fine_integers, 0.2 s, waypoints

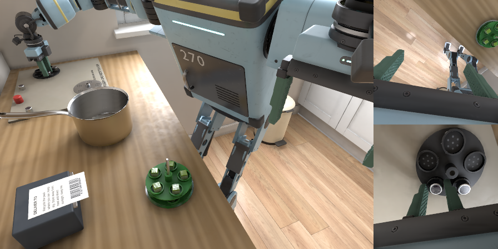R 340 -709 32, -1 0 -100, -71 -70 1, 30. L 343 369 303, 0 0 -100, 0 -100 0, 110. Base. Camera 626 392 506, -57 -52 -64, -67 74 -1
34009,-70862,3189,28923,-12153,-83,3021,34290,36864,30288,31409,19,28,11000,0,0,0

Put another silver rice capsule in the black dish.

33949,-70646,4489,28923,-12154,-81,3021,34289,36864,30287,31408,19,27,11000,-14,8,-2
